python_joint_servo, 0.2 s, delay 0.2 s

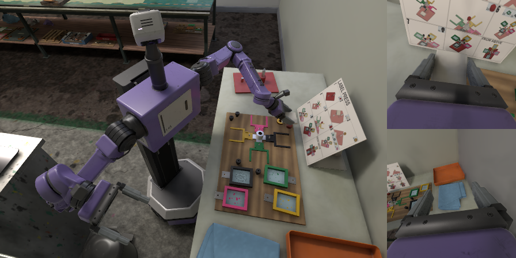R joints -15 61 -109 128 70 96 -32, 400 -414 431, 87 34 -36, 37 -93 3, 94. L joints 110 99 53 130 1 76 64, 485 470 108, 67 43 -61, 55 -84 1, 77. Torso joints 736. Base. Camera 645 -428 986, -45 45 -77, 76 65 -5
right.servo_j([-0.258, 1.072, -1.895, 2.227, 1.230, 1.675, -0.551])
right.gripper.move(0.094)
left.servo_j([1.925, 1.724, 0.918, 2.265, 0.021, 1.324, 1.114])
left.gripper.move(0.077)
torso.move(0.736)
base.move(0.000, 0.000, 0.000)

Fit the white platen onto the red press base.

right.servo_j([-0.258, 1.073, -1.894, 2.227, 1.230, 1.676, -0.551])
left.servo_j([1.863, 1.901, 1.017, 2.355, -0.129, 1.665, 1.090])
left.gripper.move(0.067)
